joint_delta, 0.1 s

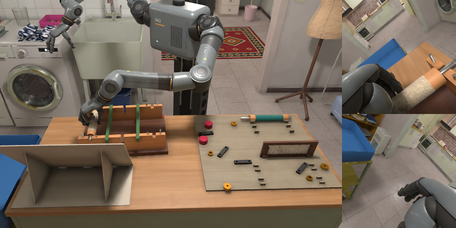R joints 51 135 -73 114 -79 33 -155, 424 -511 223, 0 0 -100, 91 -42 0, 96, tips 17 -13 122, 29 106 123, 6 107 125, -18 107 121. L joints 58 35 -59 86 60 -55 11, 654 -9 96, 0 -1 -100, -67 74 0, 27, tips 16 -25 123, 26 -69 124, 6 -69 124, -14 -42 56. Torso joints 703. Base. Camera 1205 819 839, -64 -48 -60, -60 80 1

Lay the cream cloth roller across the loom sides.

R500500501500500501500500 L499500500499501500499485t502488497i499507498m500507498r500500500 B500500500
